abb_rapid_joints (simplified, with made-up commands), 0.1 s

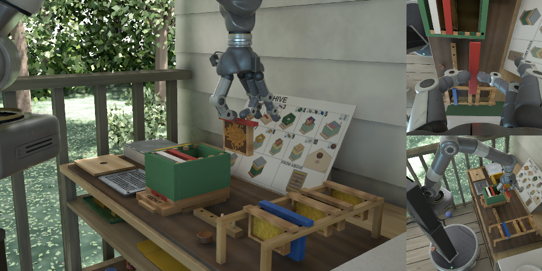R joints 59 28 19 99 -28 63 -17, 459 -384 252, 1 0 -100, 81 -59 1, 12, tips 0 -20 158, 30 95 176, 0 16 160, -30 102 174. Torso joints 797. Base. Camera -542 -611 445, 93 30 -23, 30 -95 0
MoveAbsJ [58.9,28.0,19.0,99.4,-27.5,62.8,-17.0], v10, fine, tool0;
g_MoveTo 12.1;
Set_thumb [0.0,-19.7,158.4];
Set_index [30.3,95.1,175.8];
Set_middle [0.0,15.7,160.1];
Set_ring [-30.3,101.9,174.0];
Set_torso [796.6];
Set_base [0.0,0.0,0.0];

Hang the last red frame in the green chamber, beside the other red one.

MoveAbsJ [55.4,25.6,20.3,103.0,-26.8,61.9,-11.8], v300, fine, tool0;
g_MoveTo 0.0;
Set_thumb [0.0,-12.6,154.5];
Set_index [30.3,94.9,175.9];
Set_middle [0.0,4.3,154.2];
Set_ring [-30.3,107.8,169.7];
Set_base [0.2,0.0,0.0];
